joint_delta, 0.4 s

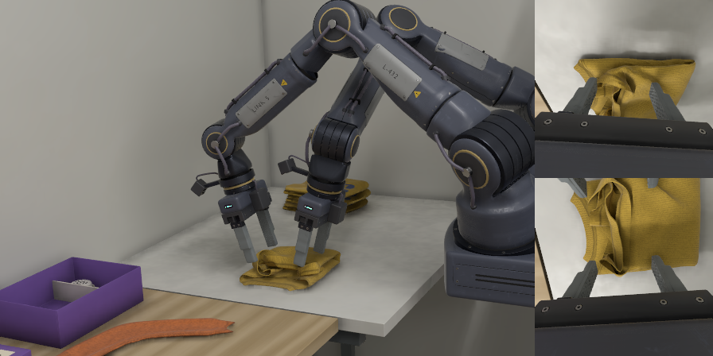R joints -29 70 31 87 -71 58 96, 411 175 834, 26 2 -97, 1 -100 -2, 74. L joints -23 61 -39 77 20 66 -12, 515 178 832, -26 -8 -96, 1 -100 8, 72. Torso joints 500. Base. Camera -308 1589 1362, 48 -85 -23, -87 -48 -5

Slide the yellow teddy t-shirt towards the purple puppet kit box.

R523486501531480445522500 L470519480498477496534503
